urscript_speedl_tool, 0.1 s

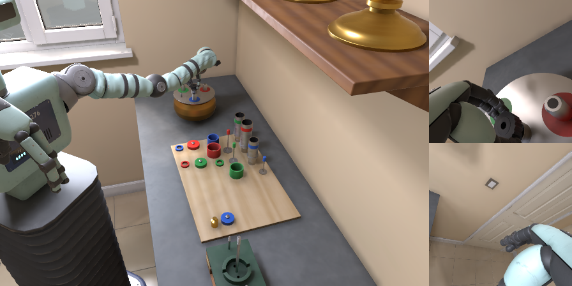R -237 287 312, 0 100 0, 91 0 -42, 81, tips 13 -10 103, 18 89 104, 3 90 105. L -99 766 1422, 0 100 0, 75 0 -66, 30, tips 13 -17 105, 20 -60 105, 6 -60 105. Base. Camera 920, 0 62 79, 100 0 0

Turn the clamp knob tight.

speedl(in_tool([0.000, 0.000, 0.000, 0.00, 0.00, 0.00]), a=5) # right
rq_move(0) # right
set_thumb([0.000, 0.000, 0.000]) # right
set_index([0.000, 0.000, 0.000]) # right
set_middle([0.000, 0.000, 0.000]) # right
speedl(in_tool([0.000, 0.000, 0.000, 0.00, 0.00, 0.00]), a=5) # left
rq_move(213) # left
set_thumb([0.010, -0.075, -0.024]) # left
set_index([-0.005, 0.033, -0.010]) # left
set_middle([-0.005, 0.037, -0.019]) # left
set_base([0.000, 0.000, 0.00])
